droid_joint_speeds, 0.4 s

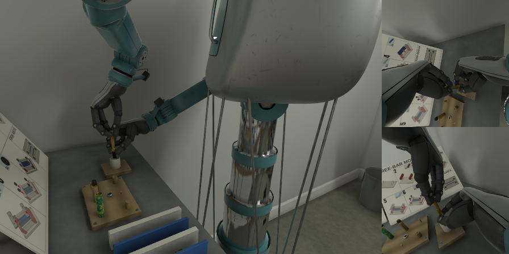R joints 5 1 -26 59 108 -22 -41, 398 30 861, 5 89 -46, 100 -6 0, 0, tips 16 36 124, 17 57 125, 7 45 62. L joints 68 5 -112 81 44 -77 89, 398 35 919, -25 25 -94, -97 -2 25, 0, tips 15 -41 125, 24 -55 126, 6 -53 124. Torso joints 493. Base. Camera 136 626 1157, 7 -94 -33, -100 -9 3

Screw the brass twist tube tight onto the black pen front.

[0.00, 0.00, -0.01, 0.01, -0.01, 0.01, 0.01, 1.00, 0.000, 0.000, 0.000, 0.000, 0.000, 0.000, 0.000, 0.000, 0.000, 0.17, 0.33, -0.23, 0.39, -0.26, 0.96, -1.57, 1.00, 0.000, 0.000, 0.000, 0.000, 0.000, 0.000, 0.000, 0.000, 0.000, -0.001, 0.000, 0.000, 0.000]
